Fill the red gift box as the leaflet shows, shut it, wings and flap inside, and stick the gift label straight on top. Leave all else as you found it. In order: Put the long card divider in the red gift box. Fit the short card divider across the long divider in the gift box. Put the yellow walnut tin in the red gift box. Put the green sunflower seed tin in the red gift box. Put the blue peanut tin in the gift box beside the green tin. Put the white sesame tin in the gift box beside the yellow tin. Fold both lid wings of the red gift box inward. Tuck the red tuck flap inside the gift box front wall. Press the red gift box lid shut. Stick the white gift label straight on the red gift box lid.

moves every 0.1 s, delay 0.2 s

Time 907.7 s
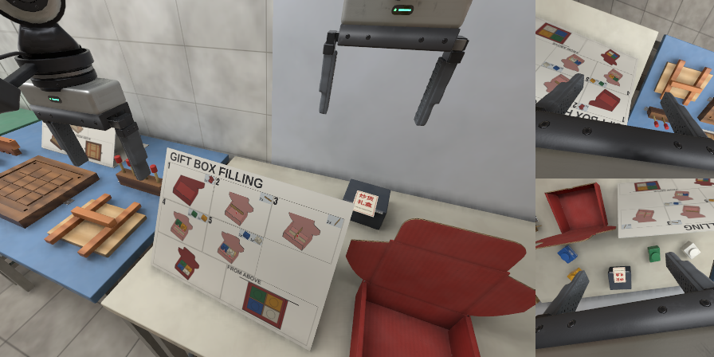C538 R533533326500600500404500529110e579491271 L439554325500600500404500529110e386501276 E517538

R498500501 L498500499
hold
R500500500 L500500500
hold
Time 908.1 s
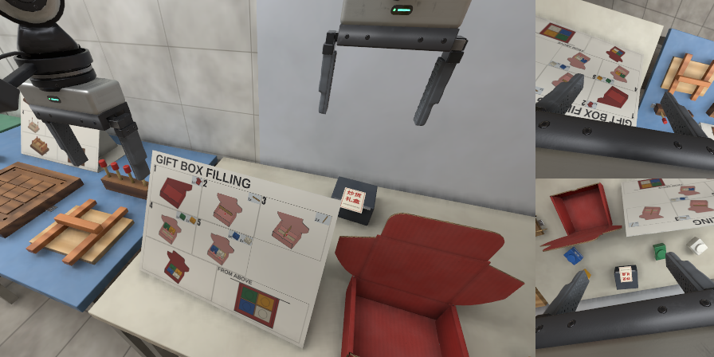C538 R533533326500600500404500529110e578491272 L439554325500600500404500529110e386501276 E517538

hold
hold
E499500
E484505
E456514
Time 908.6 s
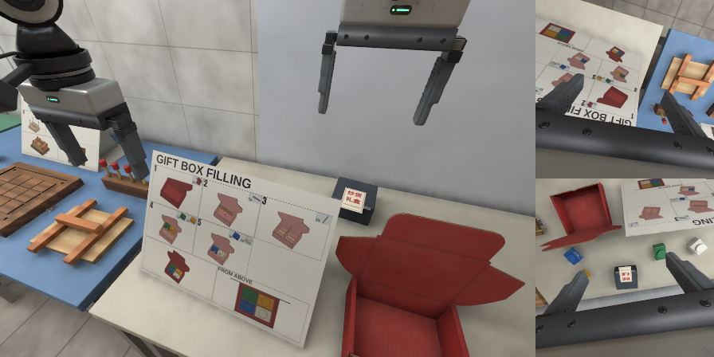C538 R533533326500600500404500529110e578491272 L439554325500600500404500529110e386501276 E517538

E421525
E393534
E379538
E383537
